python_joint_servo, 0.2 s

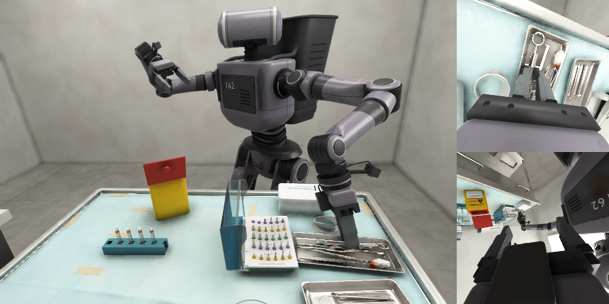R joints 81 38 -47 100 -54 89 -29, 374 -85 324, -26 74 -62, -96 -24 12, 94. L joints 43 88 -56 88 -112 78 143, 353 643 29, -1 36 -93, 67 70 26, 17. Torso joints 380. Camera 820 861 435, -53 -76 -37, -80 60 -7
right.servo_j([1.422, 0.663, -0.827, 1.739, -0.935, 1.562, -0.508])
right.gripper.move(0.094)
left.servo_j([0.754, 1.544, -0.982, 1.544, -1.957, 1.366, 2.491])
left.gripper.move(0.017)
torso.move(0.380)

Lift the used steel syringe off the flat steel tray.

left.servo_j([0.744, 1.563, -0.990, 1.576, -1.954, 1.342, 2.490])
